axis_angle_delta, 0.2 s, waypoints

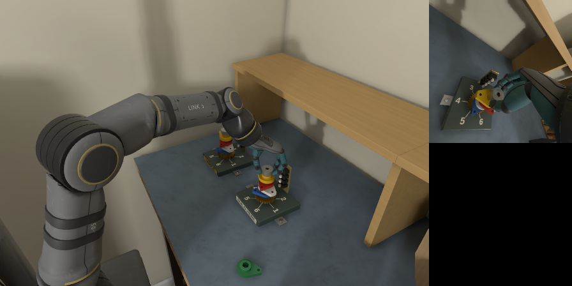R 518 120 120, -1 1 -100, 89 -46 -2, 22, tips 12 22 104, 21 57 105, 5 57 105. Base. Camera 166 -340 584, 35 76 -55, 89 -44 -4

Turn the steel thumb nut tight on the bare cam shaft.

position: 0.1 0.0 0.0; rotation: -0.03 -0.01 -1.00 36.1; gripper: 0.8; thumb: 0.2 1.5 -0.4; index: -0.1 -0.7 -0.2; middle: 0.0 -0.8 -0.3
base: 0.0 0.0 0.0
